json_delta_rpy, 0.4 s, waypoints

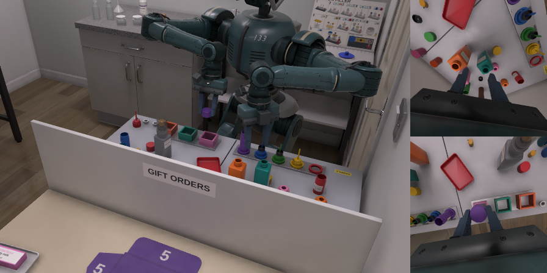R 387 53 156, 19 7 -98, 38 -93 0, 34. L 456 316 186, 6 11 -99, -89 47 0, 45. Base. Camera 1214 802 795, -61 -56 -56, -69 73 3

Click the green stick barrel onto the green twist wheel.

{"right": {"position": {"x": -69.0, "y": 110.7, "z": -3.6}, "rotation": {"roll": 0.4, "pitch": -0.1, "yaw": 8.3}, "grip": 0.22}, "left": {"position": {"x": 89.0, "y": 111.1, "z": -15.9}, "rotation": {"roll": -4.9, "pitch": 2.3, "yaw": -16.5}}, "base": {"forward": 0.0, "left": -0.2, "turn_left": 0.0}}
